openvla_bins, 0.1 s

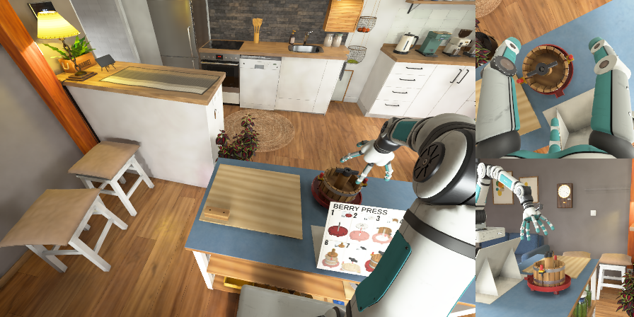R 539 21 800, 21 42 89, 5 90 -43, 158, tips 0 -90 147, 85 -28 146, 53 73 146, -53 73 146, -85 -28 147. Base. Camera 877, 0 -73 -69

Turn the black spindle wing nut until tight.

done
